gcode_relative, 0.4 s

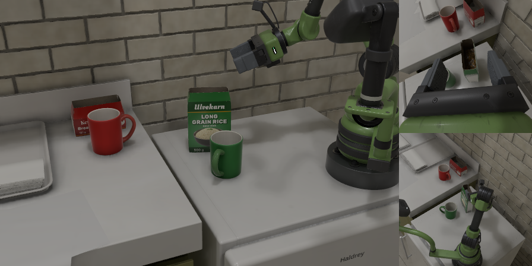R 329 9 200, 82 40 -41, 44 -90 1, 73. Camera -15 1004 518, 37 -81 -44, -91 -41 -1

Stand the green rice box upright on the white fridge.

G91 G1 X-0.8 Y-0.5 Z-0.1
